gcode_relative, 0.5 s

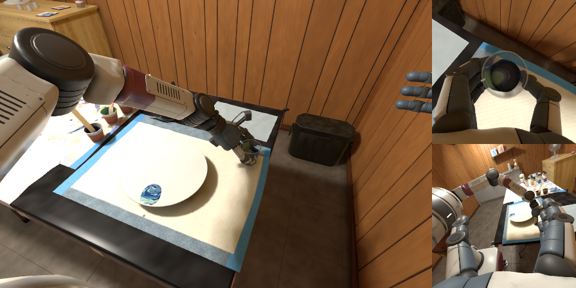R 533 -195 385, -4 100 -7, 97 2 -26, 126, tips 0 -75 145, 23 74 147, 0 74 147, -23 74 147. L 713 61 46, 24 -63 -73, -93 -36 0, 48, tips 0 34 144, 23 -28 146, 0 -32 147, -23 -27 146. Camera 207 24 548, 70 21 -68, 28 -96 0

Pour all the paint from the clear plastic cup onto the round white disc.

T2 G91 G1 X-15.0 Y34.4 Z57.2 A0.0 B-0.1 C3.6 S33.7
